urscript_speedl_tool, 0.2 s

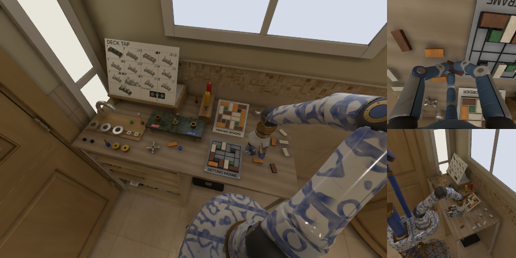R 285 691 388, 1 100 0, -77 1 64, 14, tips 0 -13 145, 13 5 146, -15 8 146. Base. Camera 751, 0 80 60, 100 0 0

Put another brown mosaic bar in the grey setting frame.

speedl(in_tool([-0.012, 0.190, 0.009, 0.01, 0.00, -1.05]), a=5)
rq_move(255)
set_thumb([0.000, 0.000, 0.000])
set_index([0.000, 0.000, 0.000])
set_middle([0.000, 0.000, 0.000])
set_base([0.000, 0.000, 0.00])
